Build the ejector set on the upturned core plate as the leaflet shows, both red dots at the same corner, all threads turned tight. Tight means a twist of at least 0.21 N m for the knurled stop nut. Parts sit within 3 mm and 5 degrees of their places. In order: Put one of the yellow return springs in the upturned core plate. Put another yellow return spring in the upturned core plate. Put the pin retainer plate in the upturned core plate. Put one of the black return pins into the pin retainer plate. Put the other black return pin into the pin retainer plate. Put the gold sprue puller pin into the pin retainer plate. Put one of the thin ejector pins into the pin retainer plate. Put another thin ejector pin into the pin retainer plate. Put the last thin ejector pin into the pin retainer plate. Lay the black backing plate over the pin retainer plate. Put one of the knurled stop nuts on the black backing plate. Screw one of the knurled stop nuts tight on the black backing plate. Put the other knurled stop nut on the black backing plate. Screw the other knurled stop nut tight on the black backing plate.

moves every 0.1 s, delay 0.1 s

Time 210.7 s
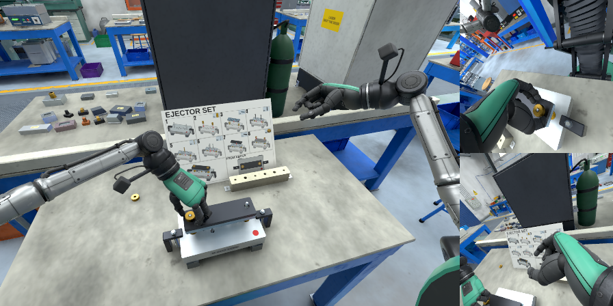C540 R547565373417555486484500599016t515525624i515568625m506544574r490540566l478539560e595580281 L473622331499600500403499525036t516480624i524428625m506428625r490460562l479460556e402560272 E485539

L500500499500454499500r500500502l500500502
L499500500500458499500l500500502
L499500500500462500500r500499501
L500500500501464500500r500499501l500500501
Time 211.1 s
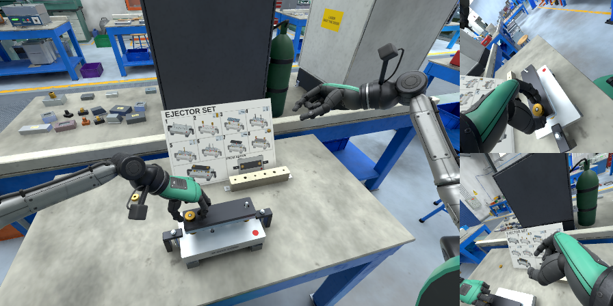C540 R547565373417555486484500599016t515525624i515568625m506544574r490540566l478539560e594580281 L472622331500600499408499460036t515479624i524428625m506428625r490460565l478461558e392557264 E485539

L500500500501465501500l501500501
L500500500500465501500
L499500500500461500500
L499499501501457500500
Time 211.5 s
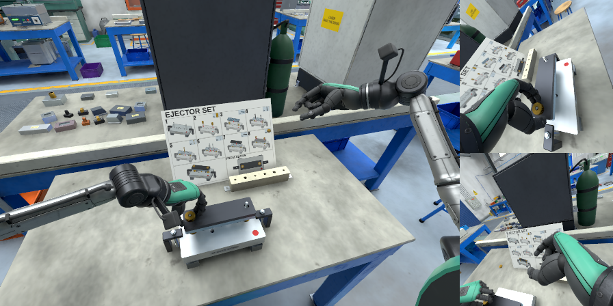C540 R547565373417555486484500599016t515525624i515568625m506544574r490540566l478539560e594580281 L472622331500600499441499419036t515479624i524428625m506428625r490460566l479461559e391560261 E485539

L499499501501452501500
L499499501501448501500e526521514
L499500501500446501500
L499500500500449502500
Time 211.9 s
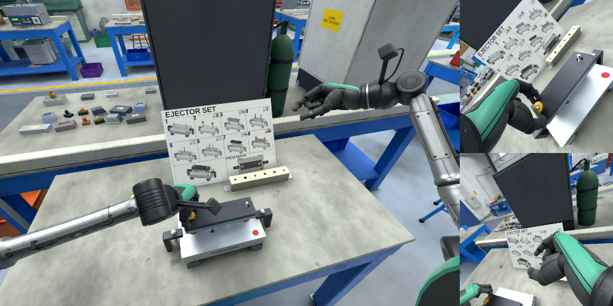C540 R547565373417555486484500599016t515525624i515568625m506544574r490540566l478539560e595580281 L472621331501600500510500400036t515479624i524428625m506428625r490460566l479461559e401569266 E485539

L500499499500467502500
hold
L499500499
hold
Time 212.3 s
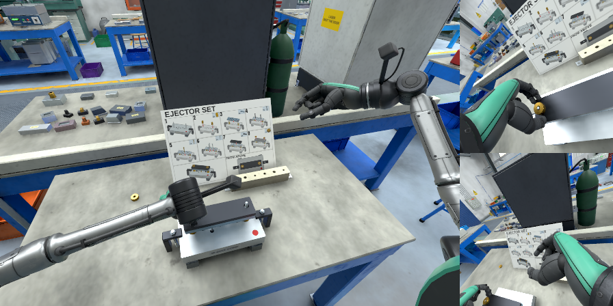C540 R547565373417555486484500599016t515525624i515568625m506544574r490540566l478539560e594580281 L472621331500600500547500412036t515479624i524428625m506428625r490460566l479461559e407573268 E485539

hold
hold
L500500500500501500500t500495500i500505500m500505500
L499500499500502500500
